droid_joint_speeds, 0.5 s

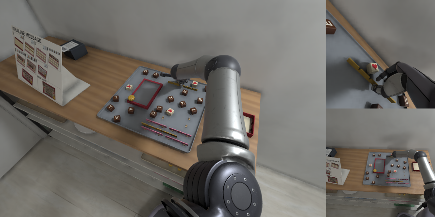R joints 114 59 14 65 -106 -40 100, 476 -600 828, 2 -8 -100, 25 -96 9, 4, tips 12 27 104, 13 51 105, 5 37 62, -8 34 56. Torso joints 760. Base. Head -46 52. Camera 103 -57 1426, 43 -44 -78, -72 -70 0

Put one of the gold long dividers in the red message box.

[-0.05, -0.02, 0.01, -0.02, 0.01, 0.02, 0.01, 1.00, 0.000, 0.009, 0.000, 0.002, -0.010, -0.001, 0.000, 0.000, 0.000, 0.000, 0.000, 0.000, 0.000, 0.000, 0.000, 0.000, 0.00, 0.00]
